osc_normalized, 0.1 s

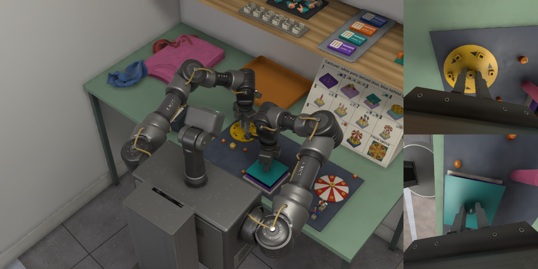R 477 11 65, 0 -2 -100, 94 33 0, 22. L 636 225 27, 0 0 -100, -35 -94 0, 20. Base. Camera -653 -635 1566, 53 46 -71, 61 -79 -5

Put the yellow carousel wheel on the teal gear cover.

[0.000, -0.003, -0.014, -0.007, -0.004, 0.000, 0.99, 0.000, 0.000, 0.000, 0.000, 0.000, 0.000, 0.77, 0.000, 0.000, 0.000]
